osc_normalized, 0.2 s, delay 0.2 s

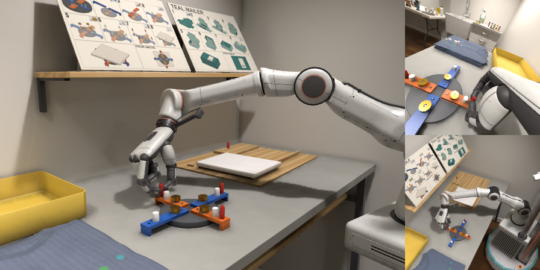R 514 561 32, -26 -5 -96, -17 99 0, 0, tips 25 52 154, 26 79 157, 9 64 89, -14 61 79, -31 59 72. Base. Camera -278 972 358, 81 -56 -18, -57 -82 0

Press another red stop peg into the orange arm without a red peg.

[-0.005, -0.004, -0.021, 0.000, 0.000, 0.000, 1.00, 0.000, 0.000, 0.000, 0.000, 0.000, 0.000, 0.000, 0.000, 0.000, 0.000, 0.000, 0.000, 0.000, 0.000, 0.000, 0.000, 0.000, 0.000]
